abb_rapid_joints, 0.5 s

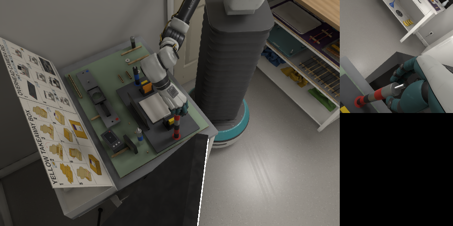R joints 39 31 86 57 -100 -40, 545 -348 1074, 0 -1 -100, 65 76 -1, 25, tips 15 26 124, 23 67 125, 7 67 125, -10 40 64, -21 39 58. Torso joints 447. Base. Camera 1103 -390 1948, -53 1 -85, 4 100 -1
MoveAbsJ [39.4,30.7,86.3,57.2,-100.1,-40.1], vmax, fine, tool0;
g_MoveTo 25.4;
Set_thumb [15.1,26.3,124.2];
Set_index [23.3,66.5,125.4];
Set_middle [6.5,66.8,125.0];
Set_ring [-9.7,40.2,64.1];
Set_little [-21.3,39.0,58.1];
Set_torso [446.6];
Set_base [0.0,0.0,0.0];

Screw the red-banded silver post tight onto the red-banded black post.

MoveAbsJ [35.7,31.2,91.7,53.7,-96.0,-29.6], vmax, fine, tool0;
g_MoveTo 3.7;
Set_thumb [16.2,40.8,120.5];
Set_index [23.4,59.6,123.3];
Set_middle [5.5,59.7,122.8];
Set_ring [-9.7,40.1,63.1];
Set_little [-20.1,38.9,56.8];
Set_base [0.1,-0.1,0.0];
